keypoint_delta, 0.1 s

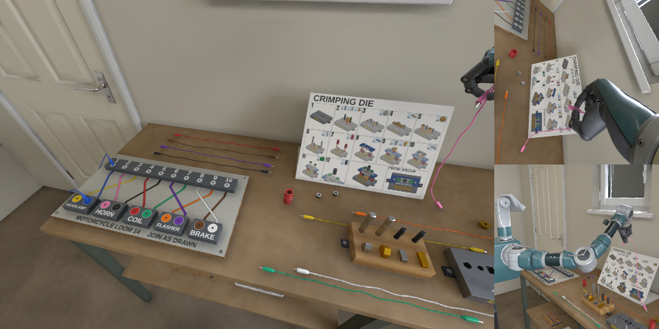R 470 202 405, 17 96 22, -67 -5 74, 0, tips 18 34 106, 19 53 109, 7 45 62, -10 42 56, -22 42 51. Base. Camera 1432, 0 69 72, 100 0 0

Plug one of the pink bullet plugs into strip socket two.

R522458480511492523507493519t500505497i501494496m500500500r500500500l501499500 B500500500
